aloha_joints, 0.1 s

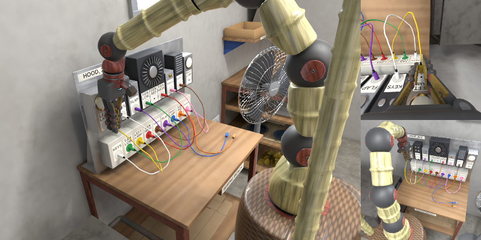R joints -17 6 22 90 -4 52 20, 613 165 237, 19 0 -98, 0 100 0, 11. Torso joints 171. Camera -63 692 679, 53 -71 -47, -81 -58 -4
[-0.301, 0.105, 0.377, 1.563, -0.073, 0.912, 0.344, 0.09, 0.171]

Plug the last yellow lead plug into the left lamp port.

[-0.296, 0.121, 0.374, 1.546, -0.072, 0.915, 0.339, 0.00, 0.171]
